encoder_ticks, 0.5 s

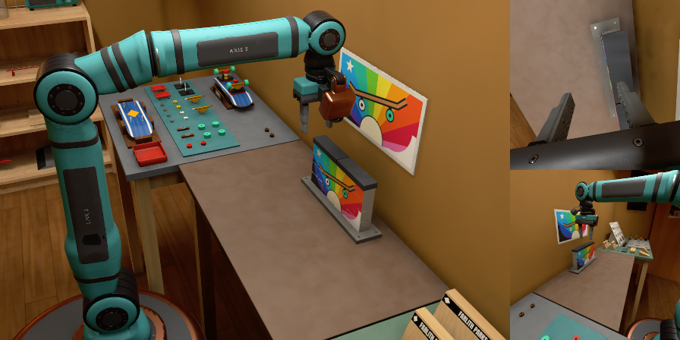R joints 17 -5 92 0 92 83, 585 -160 217, 1 0 -100, 98 -17 1, 56. Camera -141 -1042 801, 45 72 -53, 85 -53 0
2242,1995,3100,2048,3090,2993,56

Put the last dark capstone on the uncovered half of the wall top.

2248,1949,3129,2047,3111,2986,56
